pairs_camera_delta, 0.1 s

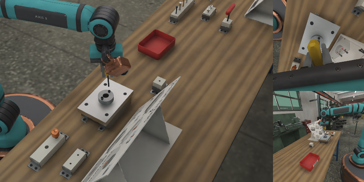R -105 -64 1239, -1 68 73, 100 -5 6, 17. Camera 1041, 2 -68 -73

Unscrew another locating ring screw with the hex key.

position x=+2 y=-2 z=+0 rotation rx=-0.6 ry=+21.7 rz=+23.5 grip=-17
